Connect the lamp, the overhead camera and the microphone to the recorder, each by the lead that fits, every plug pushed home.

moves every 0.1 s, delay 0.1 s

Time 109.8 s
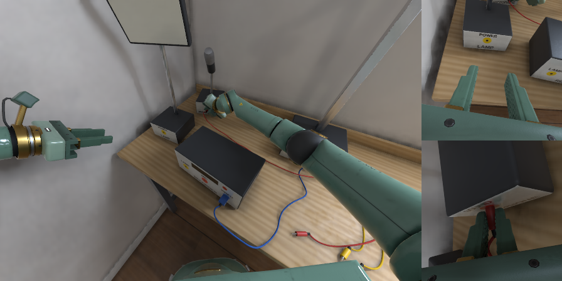C548 R492607400459562566575564486011e559568306 L423575323550558564579500438036e360537225 E495548

R505493494 L492512463497506499500
R508487486 L491516454496506499500
R511482480 L492518450496507499500
R514479478501499500500 L494519449496508499500
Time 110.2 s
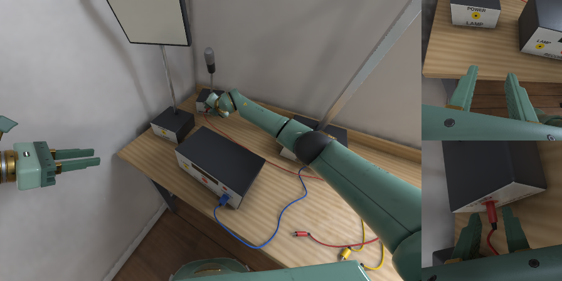C548 R495603396459562567575564486028e564568306 L419581305556561556573496432036e361532211 E495548

R514480482504495496500 L495520450496508498500e512494462
R513483488507491492500 L496521450496508498500e513496463
R517484492509489491500 L498521449497509499500e515497466
R524485494509488491500 L500521449497509499500
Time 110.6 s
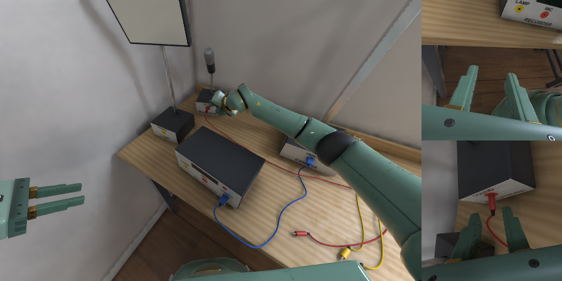C548 R501595390458560568581559498028e577567304 L417590283564562546564491424036e366529194 E495548

R530488497509487490500 L501521449498510499500
R533490500510487490500 L501521449498510499500
R533492503509488491500 L501521448498511498500
R530494505508489491500 L502520448498512498500
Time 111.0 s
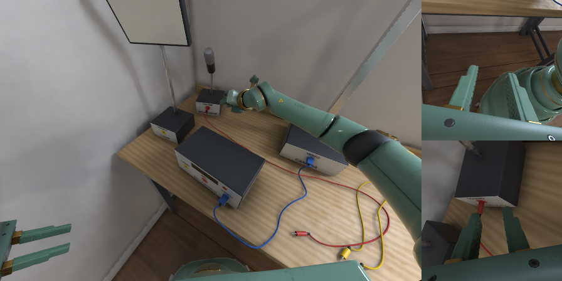C548 R514591389454557568587545521028e590563301 L417598261571561536553488416036e373527181 E495548

R524495505507491493500e517489495 L503520448499512499500e512494486
R517496504506493495500 L504520448499512499500e510494488
R509498502503496497500 L504518449499512499500e507493493
R503499501501499499500 L504517452500511500500e505492496
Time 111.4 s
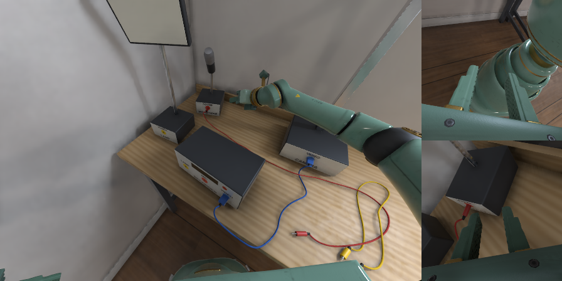C548 R523589391451555568587534536028e598559299 L418607239577559523538486408036e379524175 E495548

L504513460500510500500e504494498
L503509470499507500500
L501505484499504500500
L500501494
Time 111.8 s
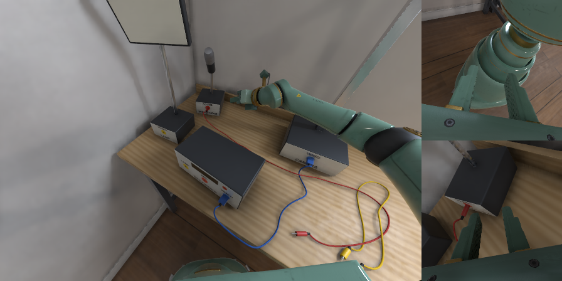C548 R523589391451555568587533536028e598558298 L420611223580559514527486405036e381521172 E495548

hold
hold
R500500499
hold
L500501500
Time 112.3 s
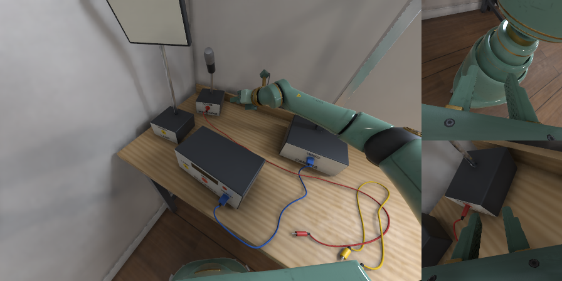C548 R523589391451555568587533536028e598558298 L419611223580559513526486405036e381521173 E495548

hold
hold
hold
B502501500
B507504499
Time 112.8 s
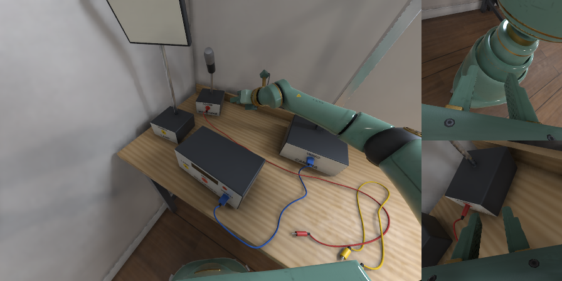C548 R523589391451555568587533536028e598558298 L419612223580559513526485405036e381521173 E495548

B513509499
B518513499
B523515498
L500500500 B526517498
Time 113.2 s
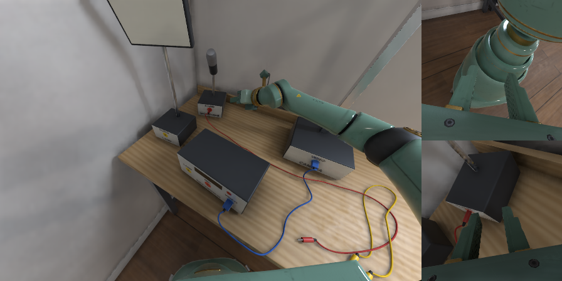C548 R523589391451555568587533536028e598558298 L419612223580559513526486405036e381521173 E495548

B526517498
B524516498
B521514498
B516511498
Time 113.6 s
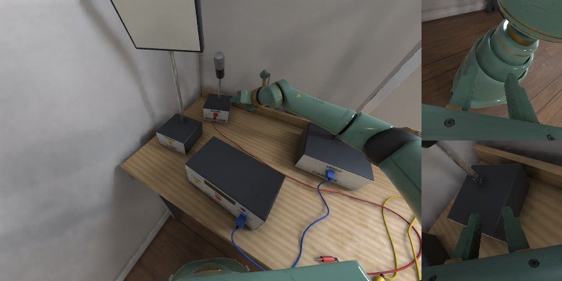C548 R524589391451555568587533536028e598558298 L420612223580559513526485405036e381521173 E495548

B509506499
hold
hold
hold
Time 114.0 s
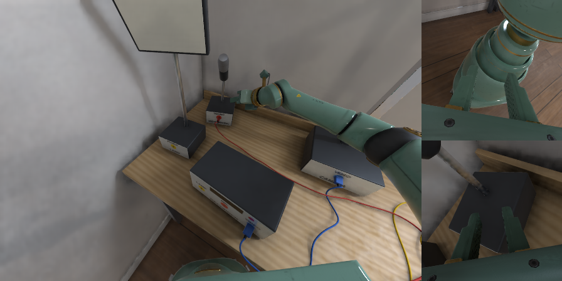C548 R524589391451555568587533536028e598558298 L420612223580559513526485405036e381521173 E495548

hold
R504498500502498498500
R509495500504495496540
R507490502507493494540
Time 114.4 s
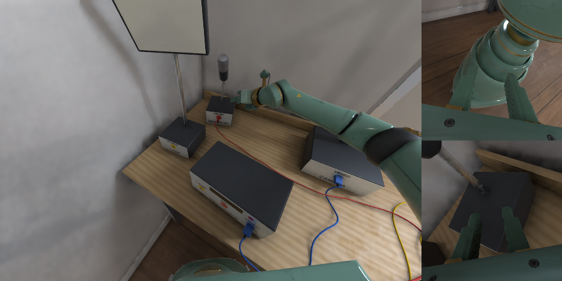C548 R524588391451555568587532538028e599558298 L420612223580559513526485405036e381521173 E495548

R501487504508492492530
R495487506508491491500
R490487509509491492500
R487491511508492492500
